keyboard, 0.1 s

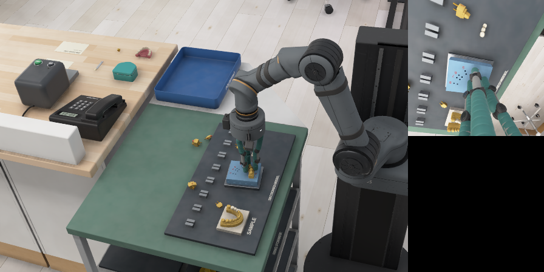R 30 1195 1200, 0 100 -1, 74 1 67, 20. Base. Camera 1255, -6 66 75, 100 9 0

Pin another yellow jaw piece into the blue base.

> z10
